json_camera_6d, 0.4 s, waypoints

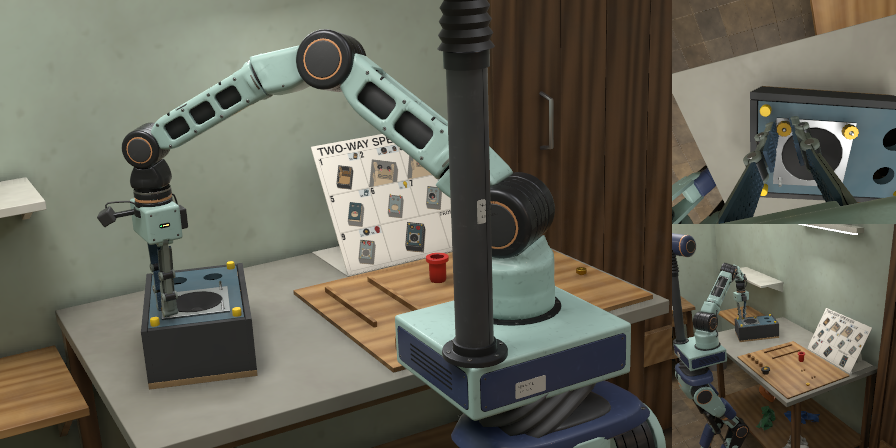R -297 135 1774, 6 95 31, -46 -25 85, 21. Base. Camera 796, -7 -95 -31
{"arm": {"position": [-0.297, 0.135, 1.774], "rotation": [-0.887, 0.196, -0.419, -0.458, -0.250, 0.853], "gripper": 0.021}, "base": [0.000, 0.000, 0.000]}

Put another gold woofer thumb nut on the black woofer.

{"arm": {"position": [-0.297, 0.135, 1.775], "rotation": [-0.881, -0.092, 0.464, 0.468, -0.308, 0.828], "gripper": 0.008}, "base": [0.000, 0.000, 0.000]}
